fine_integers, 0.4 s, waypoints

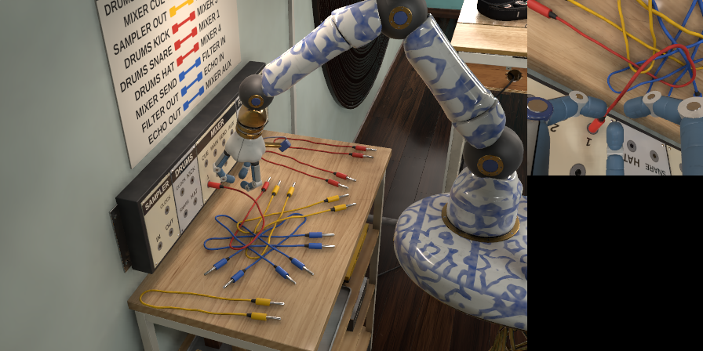R 599 68 121, 25 -2 -97, -2 100 -3, 20, tips 0 -18 133, 16 9 132, -16 9 132. Base. Camera 90 1079 896, 33 -76 -56, -93 -37 -5
59860,6812,12144,-342,28903,-336,2001,0,-1789,13259,1572,924,13245,-1553,890,13246,0,0,0

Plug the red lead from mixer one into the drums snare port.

54703,-516,12857,8528,28890,-732,2008,0,-1819,13290,1598,956,13271,-1621,919,13271,5,-2,-2
